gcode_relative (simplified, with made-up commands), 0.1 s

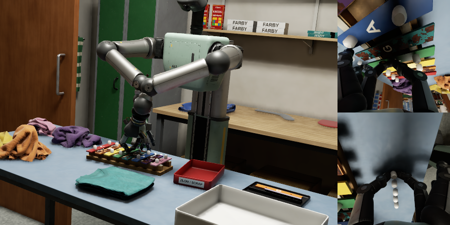R 403 3 818, -3 -1 -100, -97 -25 4, 10, tips 0 -15 144, 23 94 136, 0 13 147, -23 94 136. L 549 88 861, -11 -41 -90, 97 -26 0, 0, tips 0 5 142, 23 -90 138, 0 -4 145, -23 -87 141. Base. Camera 1764 1395 1380, -73 -66 -19, -68 73 8

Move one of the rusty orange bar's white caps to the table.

T1 G91 G1 X0.0 Y0.0 Z0.4 A0.0 B0.0 C0.0 S12.5
T1 M100 (middle) 0.0 2.3 0.1
T2 G91 G1 X0.0 Y0.0 Z0.0 A0.0 B0.0 C0.0 S0.3
